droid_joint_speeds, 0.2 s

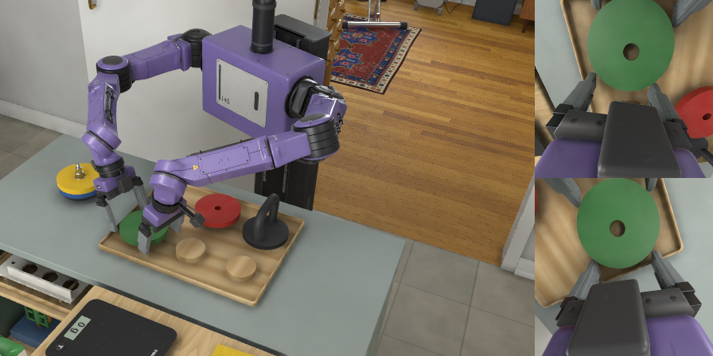R joints 89 12 90 65 -51 -88 -17, 580 47 34, -2 36 -93, 100 6 0, 94. L joints 113 36 57 84 -36 -78 -29, 575 163 36, 1 -23 -97, -100 -5 0, 94. Torso joints 698. Base. Camera 1249 1037 1040, -62 -51 -60, -67 74 6

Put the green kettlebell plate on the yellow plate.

[0.00, -0.01, 0.00, -0.02, 0.01, 0.00, -0.01, 0.19, 0.00, -0.01, 0.00, 0.00, 0.00, 0.00, 0.00, 0.19, 0.000, 0.000, 0.000, 0.00]
